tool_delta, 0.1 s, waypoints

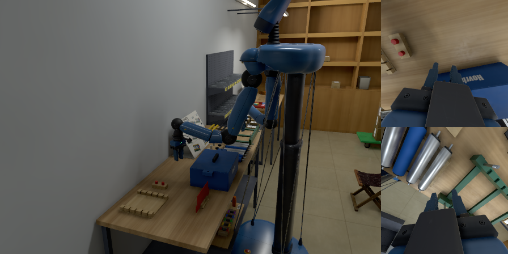R 398 707 2182, 0 100 1, -46 -1 89, 36. L -91 711 1634, 0 100 0, 69 0 72, 31. Base. Camera 1700, -1 30 95, 100 2 0

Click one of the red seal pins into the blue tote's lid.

R500500500 L500500506500500497500 B500500500
